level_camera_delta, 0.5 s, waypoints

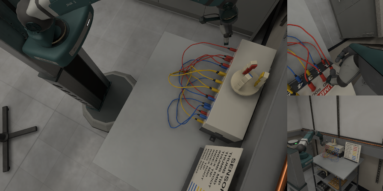R 258 766 475, 18 79 -59, 31 52 80, 15, tips 17 26 106, 17 68 108, 7 44 74. Base. Camera 945, -13 94 31, 99 13 0

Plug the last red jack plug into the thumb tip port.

R418428483503510489519t498487503i498512503m500500500 B500500500
